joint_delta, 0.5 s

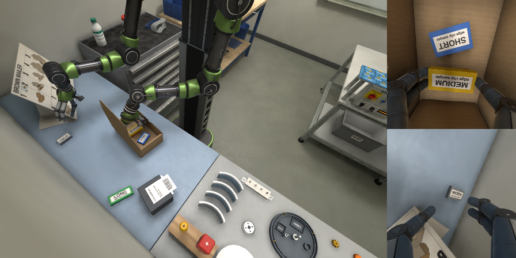R joints 11 16 86 -9 -102 -42, 626 -307 952, 54 19 -82, 69 45 56, 58, tips 0 -38 146, 12 37 147, -12 37 147. L joints -39 -1 96 -22 -61 -145, 445 -26 886, 0 0 -100, 99 -14 0, 80, tips 0 50 145, 12 -47 147, -12 -47 147. Torso joints 750. Base. Camera 731 521 1711, -49 -29 -82, -59 80 7

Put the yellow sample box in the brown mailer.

R406621292253651198501t500501500i500500500m500500500 L502503611515394458522t500510500i500490500m500490500 B500500500
